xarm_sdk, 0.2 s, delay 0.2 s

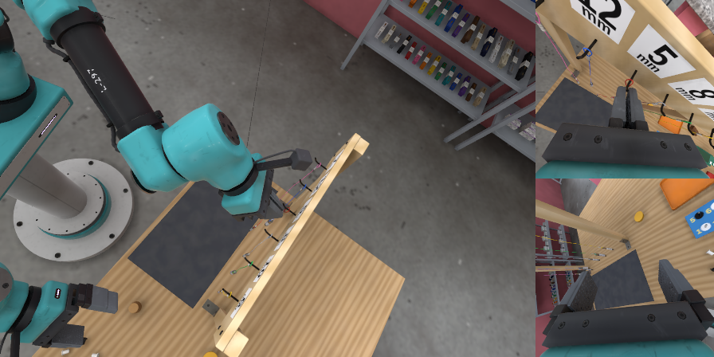R 595 -262 253, 77 4 -64, -40 -75 -53, 94. L 823 12 399, 69 -7 -72, 12 -97 21, 3. Camera 764 -145 897, 6 39 -92, 93 32 20
right.set_servo_cartesian([595.2, -262.0, 253.0, -140.2, -33.8, -52.9])
right.set_gripper_position(850)
left.set_servo_cartesian([823.4, 11.5, 399.0, 163.6, -41.7, 18.3])
left.set_gripper_position(30)

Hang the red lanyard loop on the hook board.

left.set_servo_cartesian([823.3, 11.5, 398.9, 163.6, -41.7, 18.3])
left.set_gripper_position(166)
